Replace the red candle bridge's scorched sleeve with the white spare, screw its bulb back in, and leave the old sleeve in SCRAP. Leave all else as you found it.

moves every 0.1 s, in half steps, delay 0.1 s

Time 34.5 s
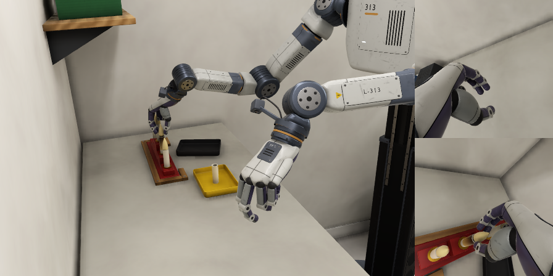C522 R452624581499600499418500557021t515529624i524565625m506565625r490540566l478539559e546592609 L520604415500600500576500564030t515476625i524431625m506431625r490460566l478461559e621549441

R501500496503610497500
R501500496503608497500
R501498496501592498500
R501498496501574498500
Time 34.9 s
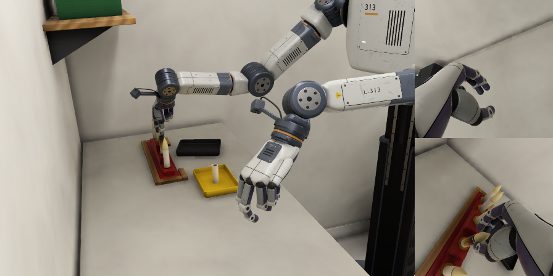C522 R451624581499600500477500597021t515529624i524565625m506565625r490540566l478539559e537583588 L520604415500600500576500564030t515476625i524431625m506431625r490460566l478461559e621549441

R502500499501560498500
R502498499501552498500
R502498499501532498500
hold
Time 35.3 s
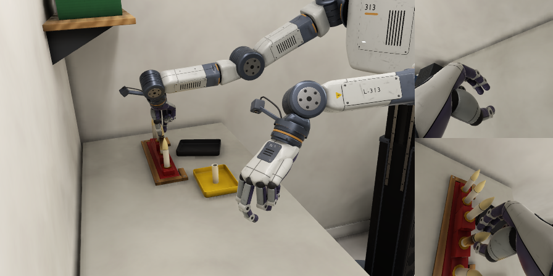C522 R452624581499600500516500599021t515529624i524565625m506565625r490540566l478539559e528567578 L520604415500600500576500564030t515476625i524431625m506431625r490460566l478461559e621549441

hold
hold
R500502500t500505500i500495500m500496500
hold
Rt500505500i500494500m500496500
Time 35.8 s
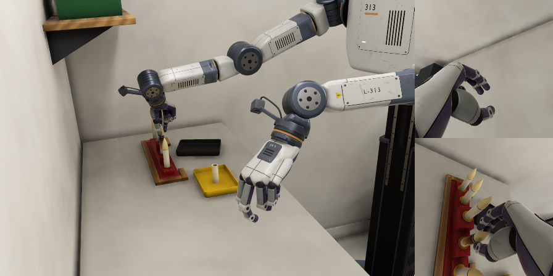C522 R452624581500600500518500598019t515529624i524564626m506564625r490540566l478539559e526562577 L520604415500600500576500564030t515476625i524431625m506431625r490460566l478461559e621549441

Rt500501500i499499500m499500500
Rt501508498i499496499m500498499r500500499l501501499
R500502500500496500500t501515495i498493497m500495497r500500497l501501497
R500502500500480500500t502518493i498491496m500493496
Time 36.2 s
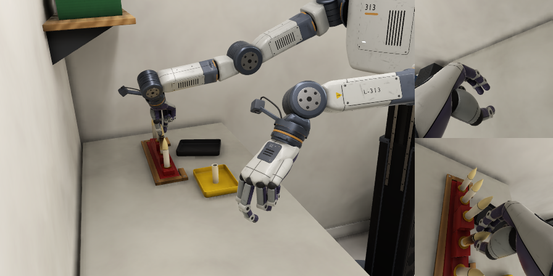C522 R452624580500600500518500598013t515533625i524560626m506561625r490540565l479539559e526562577 L520604415500600500576500564030t515476625i524431625m506431625r490460566l478461559e621549441

R500500500500460500500r500500497l501500497
R499500502500448500500t502517494i499490497m499492498r500500497l500500498
R499500502500444500500r500500497l500500498
R499500502499428502500r500500497l500500498e545576564
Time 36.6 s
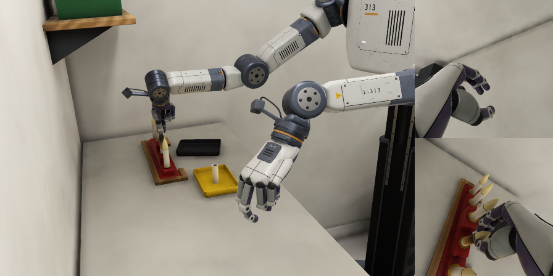C522 R452624580500600500491500600011t515534624i524560625m506559624r490540561l479540555e532574581 L520604415500600500576500564030t515476625i524431625m506431625r490460566l478461559e621549441

R500500500499406502500r500500497l500501498
R500500500500392500500
R500500500500388500500
R499500502500388500500t501518494r499501498l500501498
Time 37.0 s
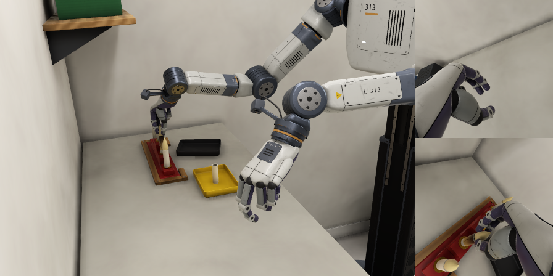C522 R452624580500600500434500576010t515534624i524559625m505559625r491540558l479540553e541588595 L520604415500600500576500564030t515476625i524431625m506431625r490460566l478461559e621549441

R500500500500388500500e528512611
R500500500498390499500
R500500500498388499500r500502499l500501499
R498500499498388499500
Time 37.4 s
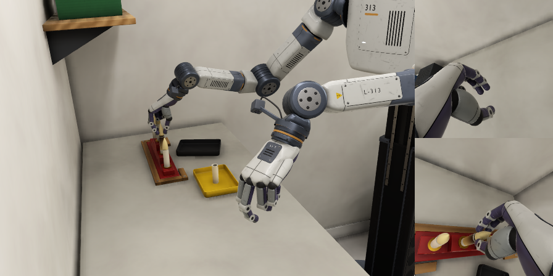C522 R452624581500600501401500510010t515534624i524559625m505559625r490541557l478541551e547592615 L520604415500600500576500564030t515476625i524431625m506431625r490460566l478461559e621549441

R498500499498388499500
R498500499496392499500
R498500499498394499500
R498500499498394499500
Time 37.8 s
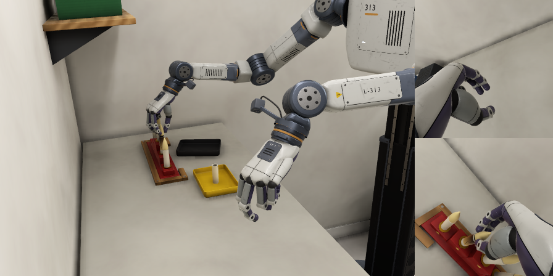C522 R452624581500600501420501439010t515534624i524558625m505559625r490542556l478542551e545584628 L520603415500600500576500564030t515476625i524431625m506431625r490460566l478461559e621549441

R498500499498394499500
R498500499498404499500
R499502498500416500500
R499502498500426500500
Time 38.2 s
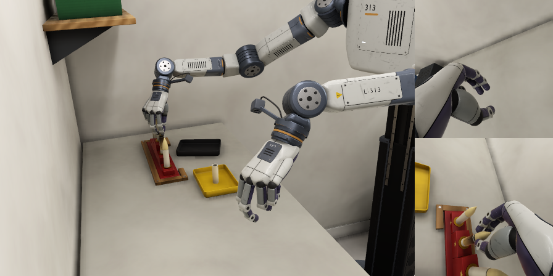C522 R452624581500600500476500403010t515534624i524558625m505559625r490542556l478542551e535575622 L520604415500600500576500564030t515476625i524431625m506431625r490460566l478461559e621549441

R499500498500444500500
R501500498500470500500
hold
hold
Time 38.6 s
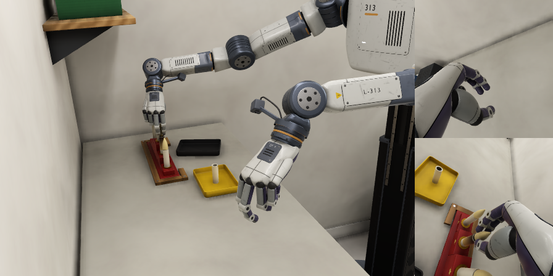C522 R452624581500600499507499400010t515534624i524558625m505559625r490542556l478542551e526564611 L520604415500600500576500564030t515476625i524431625m506431625r490460566l478461559e621549441

hold
Rt500513496i498494498m500495498
Rt500505499i499498499m500498499
R501500498500504500500t500499500i500501500m500501500
R501500498500512500500t500497500i500503500m500503500
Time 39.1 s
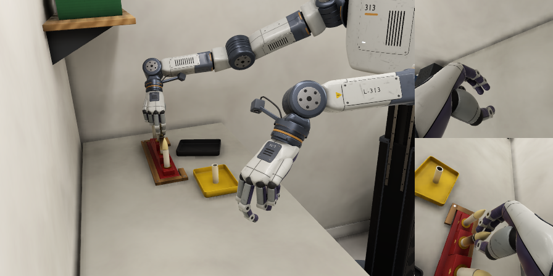C522 R452624581500600500507500400011t515533624i524559625m505559625r490542556l478542551e525564611 L520604415500600500576500564030t515476625i524431625m506431625r490460566l478461559e621549441

R498502499500538500500t500497499i500504500m500505500
R500502500500562500500
R501500502500582500500m500502500
R502498501500592500500
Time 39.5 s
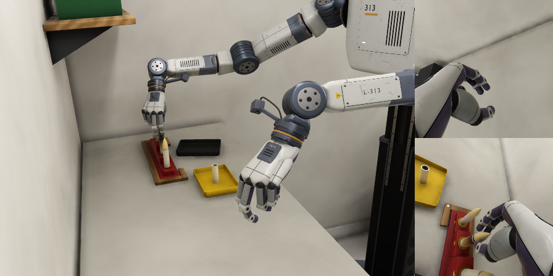C522 R451624580500600500485500401019t515529624i524562625m505563625r490542556l478542551e531571618 L520604415500600500576500564030t515476625i524431625m506431625r490460566l478461559e621549441

R500500500498600499500i500502500r500498502l500499501e560548553
R501500498498604501500m501501500r500498506l501497503
R501500496498606499500t500500501r500500505l500498504
R501500496500606500500r500500503l501498506e529540483
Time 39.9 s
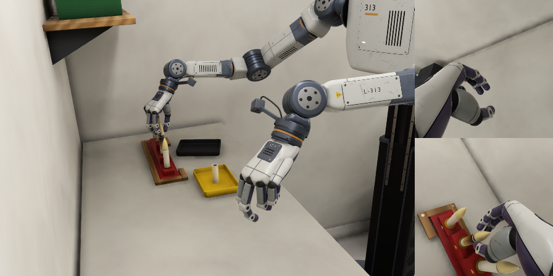C522 R452624581500600500427500431020t515529624i524564625m505564625r490541558l478541552e543581629 L520603415500600500576500564030t515476625i524431625m506431625r490460566l478461559e621549441

R499500498500608500500r500500502
R498500499500610500500r500500502l501500504
R498498499500612500500m500500501r500500502l500500502
R499500498502612499500r500500502
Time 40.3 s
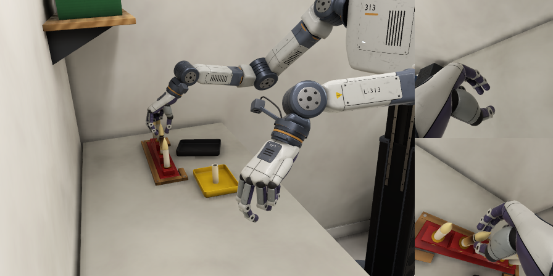C522 R452624581500600499400500496021t515529625i524565625m506565625r490541563l479539558e547589623 L520604415500600500576500564030t515476625i524431625m506431625r490460566l478461559e621549441

R501502498502612499500r500500502l500500501
R501500498502610499500r500500502
R501500498502612499500
R501500498501612498500r500499501
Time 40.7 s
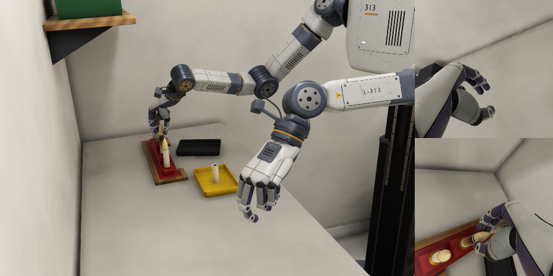C522 R452624581499600499424500565021t515529625i524565625m506565626r490541565l479539559e544591604 L520604415500600500576500564030t515476625i524431625m506431625r490460566l478461559e621549441

R501500496501606496500
R503500497501588496500
R501498498503570497500
R502500501502560499500
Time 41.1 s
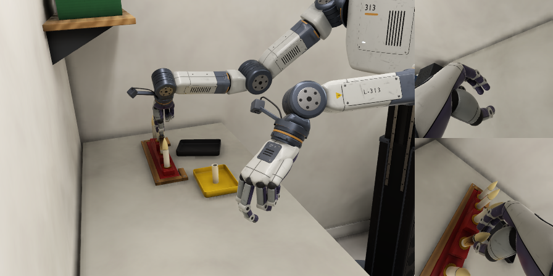C522 R451624581499600499484501599021t515529625i524565625m506565626r490540566l479539559e534579584 L520604415500600500576500564030t515476625i524431625m506431625r490460566l478461559e621549441

R501498498501550498500
R503498497501530498500
hold
R502500501500502500500
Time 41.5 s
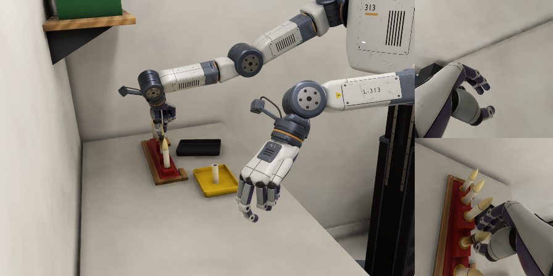C522 R451623580500600500517500598021t515529625i524565625m506565626r490540566l479539559e526563577 L520604415500600500576500564030t515476625i524431625m506431625r490460566l478461559e621549441

hold
hold
Rt500503500i500498500m500497500
R500502500t500506500i500495500m500494500
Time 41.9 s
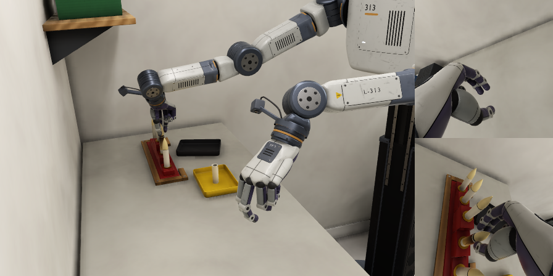C522 R452623580500600500518500598021t515529625i524565625m506565626r490540566l479539559e526563577 L520604415500600500576500564030t515476625i524431625m506431625r490460566l478461559e621549441

hold
Rt500501499i499500500m500499499
Rt500507498i499499499m500497498r500500499l500500499
R498500501500496500500t501513496i499495498m500494497r500500497l501500497
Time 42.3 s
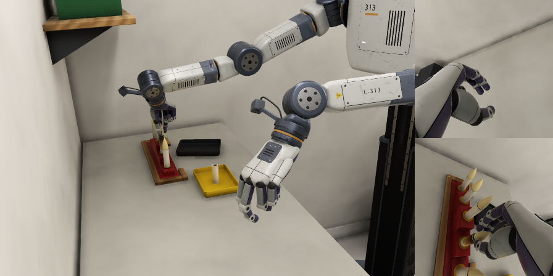C522 R452624580500600500518500598014t515532624i523562625m506561625r490540566l479539559e526563577 L520604415500600500576500564030t515476625i524431625m506431625r490460566l478461559e621549441

R498500501500480500500t502517495i499493498m500493497
R499500502500460500500t502516494r500500497l501501497
R502500501500448500500t502517494i499493498m499492497r500500497l501500498
R500500500500444500500r500500497l500500498
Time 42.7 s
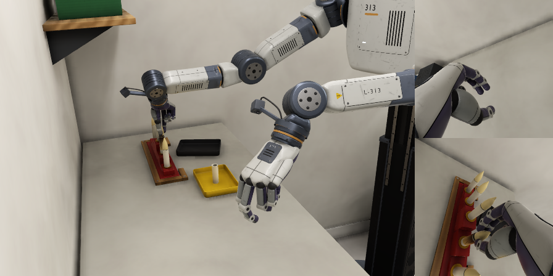C522 R452624580500600500501500600011t516534624i523561625m506560625r490540562l479540556e530570579 L520604415500600500576500564030t515476625i524431625m506431625r490460566l478461559e621549441

R498500501500426500500t501516495r500500497l500500498e542572567
R498498501499406502500r500500497l500500498
R499500502500392500500
R499500502500388500500r500501498l500501498
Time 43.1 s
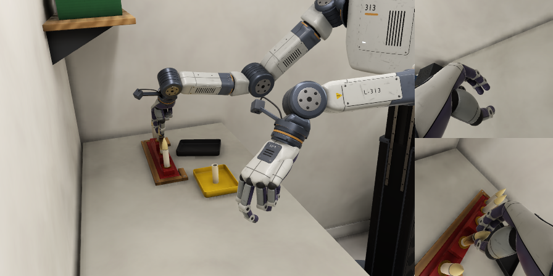C522 R452624580500600500450500587011t516534624i524561625m505559625r490540559l479540553e538585591 L520604415500600500576500564030t515476625i524431625m506431625r490460566l478461559e621549441

R500500500500388500500
R500500500498388501500e528508611
R498500499498388499500t500516495i499492498r499501499l500501499
R498498499498388499500
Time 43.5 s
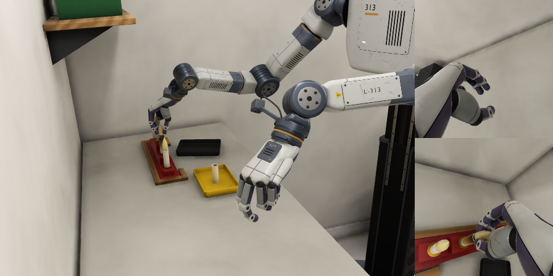C522 R452624581500600501404500528011t516534624i524561625m505559625r490541557l479541552e546591611 L520603415500600500576500564030t515476625i524431625m506431625r490460566l478461559e621549441

R498500499498390499500
R499500498498390499500t500515495i498494498r500502499
R498500499498392499500t500514495m501494497
R498498499498392499500t500513496i499495498m501495498
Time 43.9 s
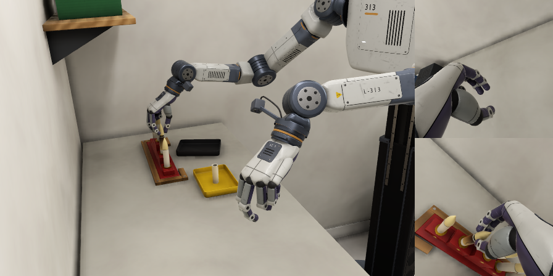C522 R452624581500600501411501455011t515534624i524560625m505559625r490542556l478541551e546585627 L520603415500600500576500564030t515476625i524431625m506431625r490460566l478461559e621549441

R498498499496394499500t501512496
R498498499498394499500t501513496
R499500498498404501500m500494497
R499500498498416501500
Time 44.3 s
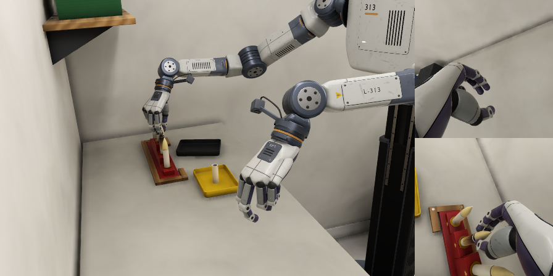C522 R451623581500600501462501408011t515534624i524560625m507560625r490543556l478541551e537576626 L520604415500600500576500564030t515476625i524431625m506431625r490460566l478461559e621549441

R501500498500426500500
R501494498500444500500t501515495i498494498m499493498
R501490496500470500500
R501490498500490500500t501516495
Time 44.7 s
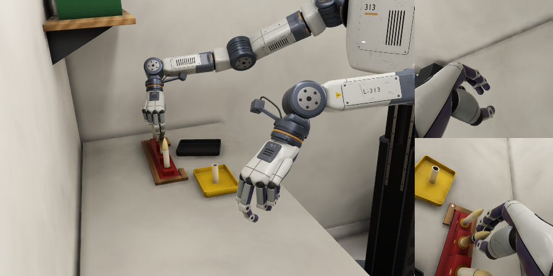C522 R451622581500600499506499400011t515534624i523560625m506559626r490543556l478541551e526564612 L520604415500600500576500564030t515476625i524431625m506431625r490460566l478461559e621549441

Rt501515495m500493497
hold
Rt500513496
hold
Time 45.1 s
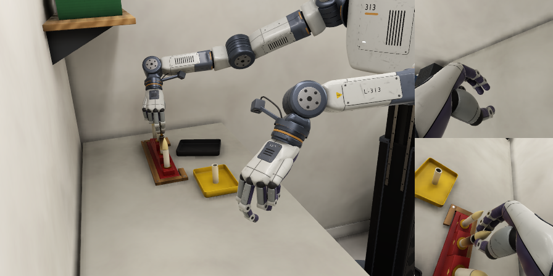C522 R452622581500600499507499400011t515534624i523561625m506560626r490543556l478541551e525563611 L520603415500600500576500564030t515476625i524431625m506431625r490460566l478461559e621549441

R501498498m500494497
R504476499
R509454498500502500500t500513496
R529452493500506500500
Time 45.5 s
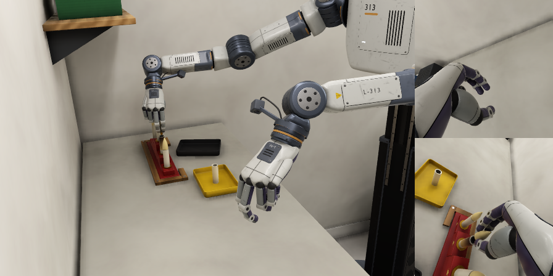C522 R452619580500600500507500400011t515534624i523561625m506560625r490543556l478541551e526564612 L520604415500600500576500564030t515476625i524431625m506431625r490460566l478461559e621549441

R551466487500510500500
R572478480501512498500
R588480474501518498500
R604482468500520500500
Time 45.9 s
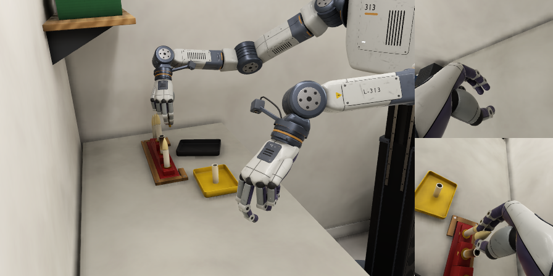C522 R462612577500600500500500400011t515534624i523560625m506560625r490543556l478541551e533572624 L520604415500600500576500564030t515476625i524431625m506431625r490460566l478461559e621549441

R616480462498522499500
R616480462498522499500e567532561
R616480462499522498500e563528550
R613482464499520498500e558524540
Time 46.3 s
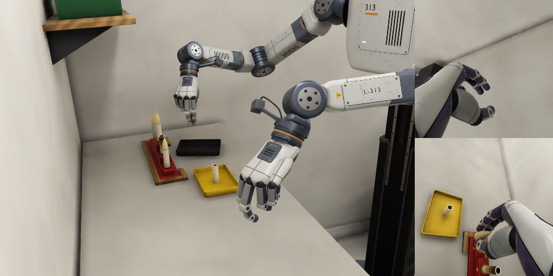C522 R484609570499600501485500401011t515534624i523560625m506560625r490543556l478541551e547579639 L520604415500600500576500564030t515476625i524431625m506431625r490460566l478461559e621549441

R599484468498518499500e550518532
R581488474498516499500e538516520
R547492486
R518498494501504498500
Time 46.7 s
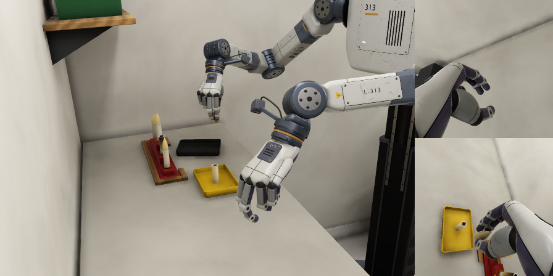C522 R502606564499600500473499404011t515534624i523561625m506560625r490543556l478541551e557583645 L520604415500600500576500564030t515476625i524431625m506431625r490460566l478461559e621549441

hold
hold
R498500499
B500500497
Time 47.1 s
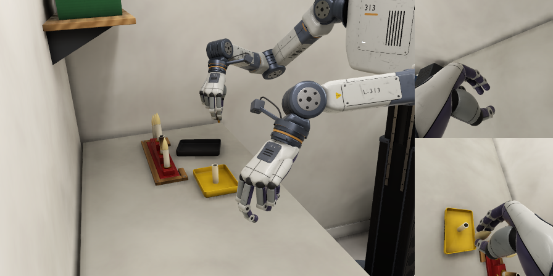C522 R503606564500600500472500404011t515534624i523561625m506560625r490543556l478541551e558584646 L520604415500600500576500564030t515476625i524431625m506431625r490460566l478461559e621549441

B500500490
B500500479
B500500468
B500500458
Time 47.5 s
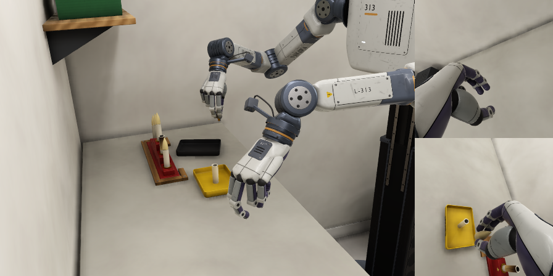C522 R504606569500600500469500405011t515534624i523561625m506560625r490543556l478541551e560583648 L514604420500600500579500561030t515476625i524431625m506431625r490460566l478461559e618549442

B500500450
B500500441
B500500433
B500500426
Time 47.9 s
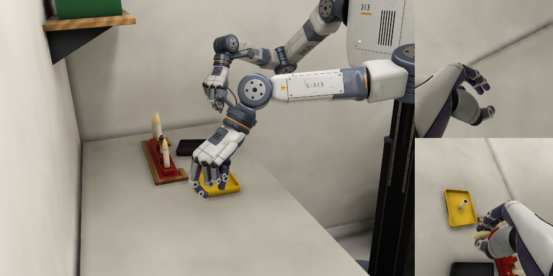C522 R506606591500600500455500411011t515534624i523561625m506560625r490543556l478541551e573583660 L494604442500600500587500549030t515476625i524431625m506431625r490460566l478461559e601549447

B500500422
B500500419
B500500415
B500500414
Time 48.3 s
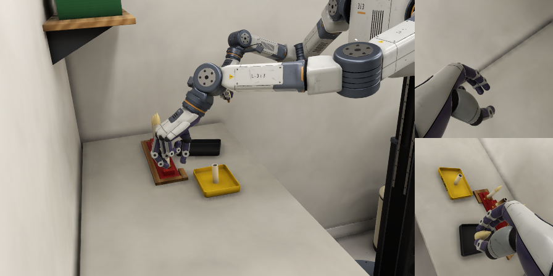C522 R516606623500600500436500423011t515534624i523561625m506560625r490543556l478541551e596584674 L471604480500600500596500528030t515476625i524431625m506431625r490460566l478461559e577549461

B500500415
B500500416
B500500420
B500500424
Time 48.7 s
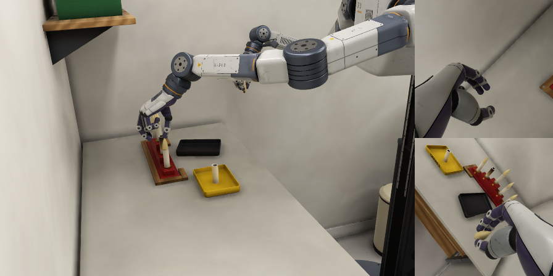C522 R537606657500600500418500443011t515534624i523561625m506560625r490543556l478541551e631584685 L455604531500600500600500501030t515476625i524431625m506431625r490460566l478461559e550549487

B500500431
B500500437
B500500446
B500500456
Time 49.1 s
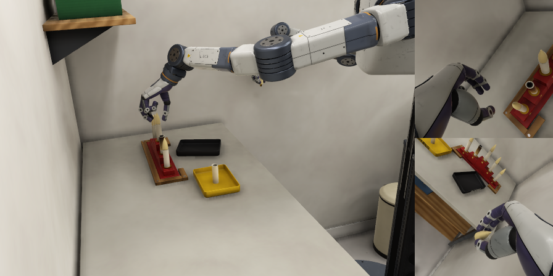C522 R556606676500600500409500459011t515534624i523561625m506560625r490543556l478541551e654584686 L453604567500600500599500483030t515476625i524431625m506431625r490460566l478461559e538549506

B500500465
B500500475
B500500486
hold
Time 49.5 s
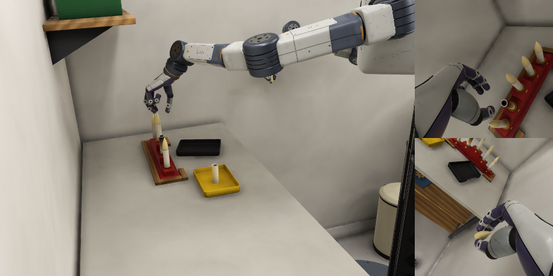C522 R564606682500600500406500466011t515534624i523561625m506560625r490543556l478541551e662584686 L453604582500600500597500476030t515476625i524431625m506431625r490460566l478461559e534549514

hold
hold
hold
hold
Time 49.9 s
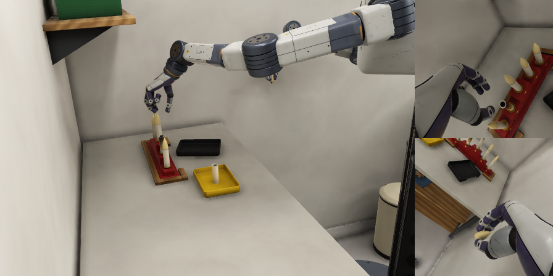C522 R565606682500600500406500466011t515534624i523561625m506560625r490543556l478541551e663583686 L453604582500600500597500476030t515476625i524431625m506431625r490460566l478461559e534549515

L498522499
L495548497
Rt499513495i499492497 L491576494
L489588493
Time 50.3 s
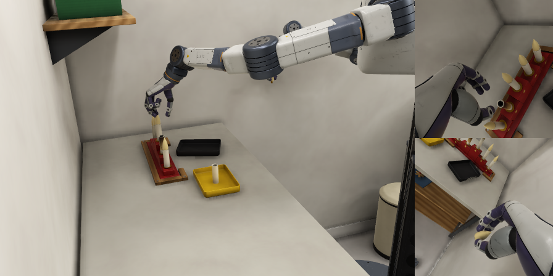C522 R565606682500600500406500466011t515534624i523560625m506560625r490543556l478541551e663583686 L453611581500600500597500476030t515476625i524431625m506431625r490460566l478461559e535552517

L493588494
Rt501515495m500493497 L499580498
L500564500
L500546500
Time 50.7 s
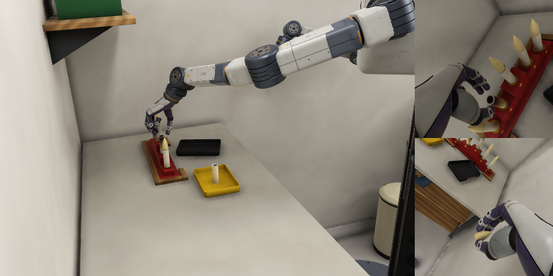C522 R565606682500600500406500466011t514534624i524560625m506560625r490543556l478541551e663583686 L452626581501600500597500476030t515476625i524431625m506431625r490460566l478461559e537558521

L500524500
hold
L500502500
hold
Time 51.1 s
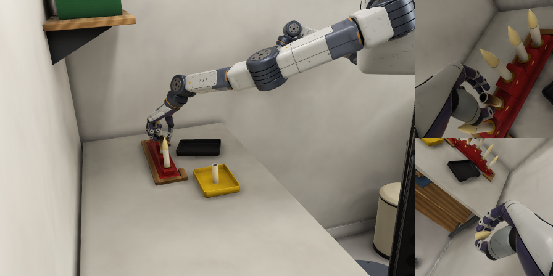C522 R565606682500600500406500466011t514534624i524560625m506560625r490543556l478541551e663583686 L452630581500600500597500476030t515476625i524431625m506431625r490460566l478461559e538561525

hold
L501500498t500494500i500505500m500505500
L499502498
Rt503515495i498492497 Lt500494500i500505500m500505500
Lt500495500i500505500m500505500
Lt500496500i500505500m500505500
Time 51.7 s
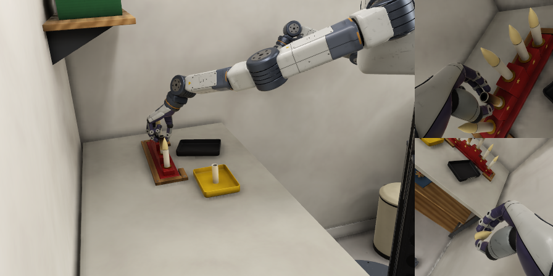C522 R565606682500600500406500466011t514534624i524560625m506560625r490543556l478541551e663583686 L452631580500600500597500476020t515470625i524435625m506436625r490460566l478461559e538561525

Rt501513496i499493497m500494497 Lt501495498i500503499m500502499
Rt501510497i499495498m500495498 Lt501490497i499504498m500503498r500500497l501500498
L500496500t502486495i499506497m500504497
L500482500r500500497l501499497
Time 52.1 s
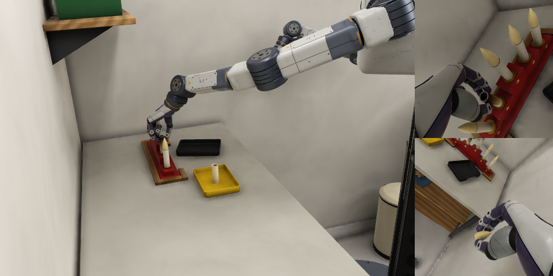C522 R565606682500600500406500466011t515534624i524560624m506560625r490543556l478541551e663583686 L452631581500600500597500476014t515468624i524438625m506439625r490460565l478461559e538561525

L500464500i499507498r500500497
L500450500m500504499r500500497l500500498e488474476
L500446500r500500497l500500498
L500444500r500500497l500500498
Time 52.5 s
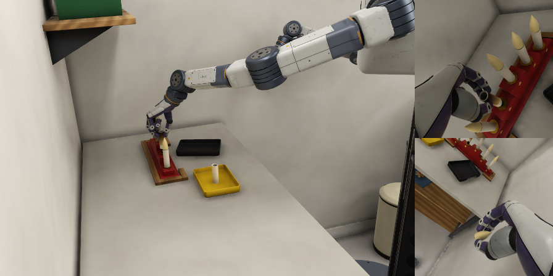C522 R565606682500600500406500466011t515534624i524560624m506560625r490543556l478541551e663583686 L452625580500600500597500476012t515466624i524438625m506440624r490460561l479460556e537558521

L500446500
L498446499t501489497i498508498r500499497l500499498
L500454500
L500472500
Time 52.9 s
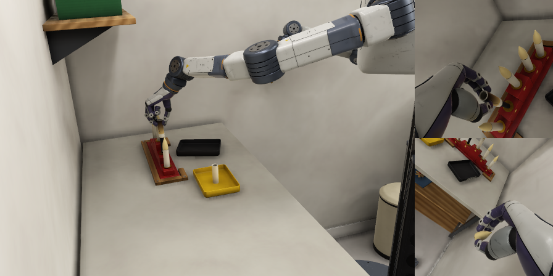C522 R565606682500600500406500466011t515534624i524560624m506560625r490543556l478541551e663583686 L452614581500600500597500476013t515466624i524437625m506439625r490460558l478460553e535554518

Lr500499499l500499498
hold
hold
L500500500r499499499
L503500503
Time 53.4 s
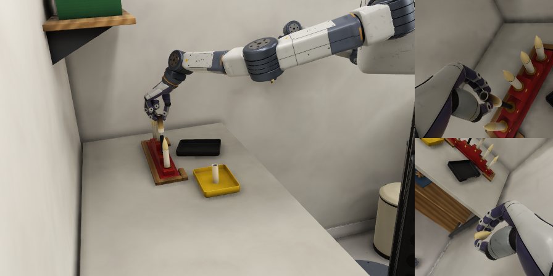C522 R565606682500600500406500466011t515534624i524560624m506560625r490543556l478541551e663583686 L452611581500600500597500476013t515466624i523438625m506440624r490458556l478458551e535552517

L514500518500502500500
L529502541500504500500
L545504566500508500500
L555506581498510499500e500500531
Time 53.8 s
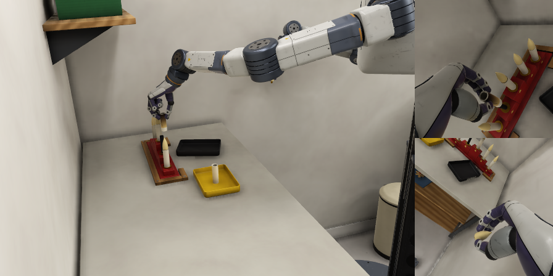C522 R565606682500600500406500466011t515534624i524560624m506560625r490543556l478541551e663583686 L455611586500600500597500474013t515466624i523438625m506440624r490458556l478458551e535553517

L559510588498510499500
L559514588500508500500
L558532584500508500500
L553546574500508500500
